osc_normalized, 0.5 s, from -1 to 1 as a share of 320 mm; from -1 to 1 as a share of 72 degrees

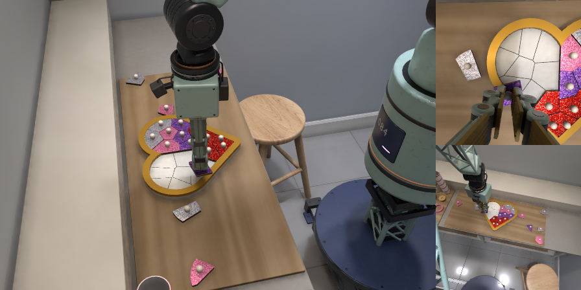R 670 88 94, 0 0 -100, -16 -99 0, 12. Base. Camera 772 752 783, -15 -70 -70, -98 22 -1

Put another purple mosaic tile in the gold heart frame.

[-0.039, -0.125, -0.022, 0.002, 0.005, 0.470, 1.00, 0.000, 0.000, 0.000]
